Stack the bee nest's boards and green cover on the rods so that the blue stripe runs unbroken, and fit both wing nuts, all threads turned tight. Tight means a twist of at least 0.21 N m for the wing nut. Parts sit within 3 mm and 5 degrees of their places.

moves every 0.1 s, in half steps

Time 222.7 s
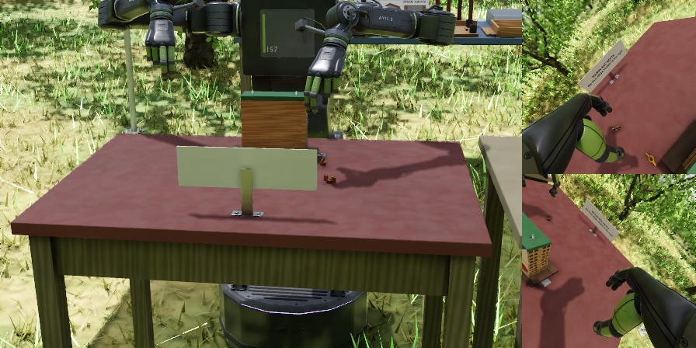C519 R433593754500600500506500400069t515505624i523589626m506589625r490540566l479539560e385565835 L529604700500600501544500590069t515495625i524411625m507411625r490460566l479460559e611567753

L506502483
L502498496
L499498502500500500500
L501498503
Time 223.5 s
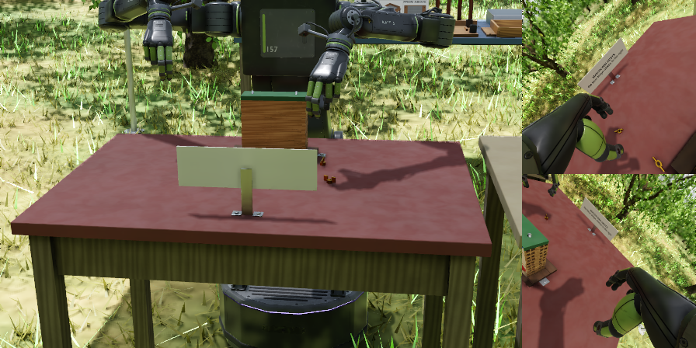C519 R430593754500600500504500400069t515505624i523589626m506589625r490540566l479539560e385565836 L530606696500600501547500588054t515488625i524420626m506420625r490460566l479460559e610568753

R443496503500514500500 L509544473500508500500t500490500i500512500m500512500
R425496503500518500500 L511558463497510501500t500491500m500511500
R420498505500520500500 L512568457497512501500t500491500i500506500m500505500e491526496
R424498505500520500500 L514572458497512501500t500500499i500502500m500501500
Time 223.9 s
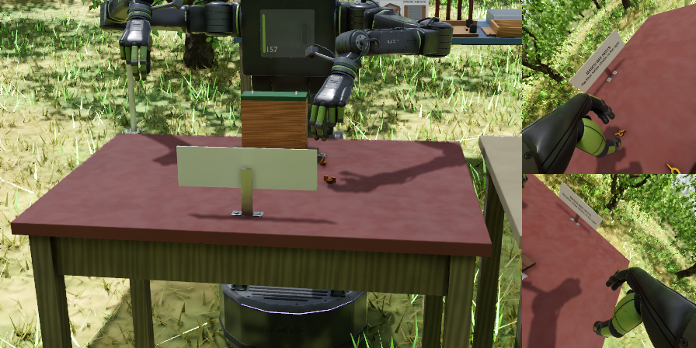C519 R414593755500600500490500401069t515505624i523589626m506589625r490540566l479539560e385567844 L532620687500600500554500584033t515478625i524430626m506430625r490460566l479460559e609574753

R443496503500516500500 L512570461499510502500t500494499i499506499m500504499r500500499
R462496501499510502500 L511564468500508500500t500497500i500502500m500502500r500499500
R481496502 L508548479t500492499i499504499m500504499r500500499
L504532491497502501500t500499500i500499500m500499500r500500501
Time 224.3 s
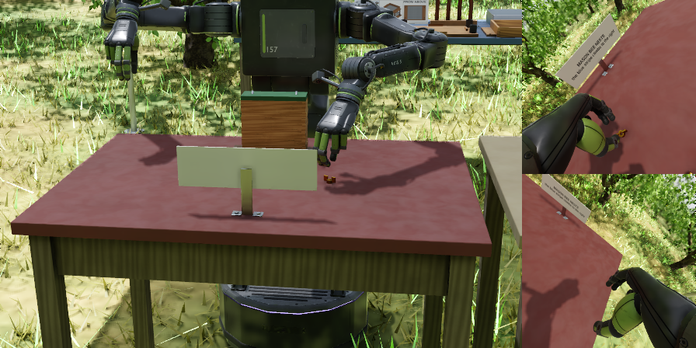C519 R406593755500600500484500401069t515505624i523589626m506589625r490540566l479539560e385568847 L534633681500600501558499581024t515473624i523434625m506433625r490460565l479460559e606581752

L505514498
L504504502
hold
hold
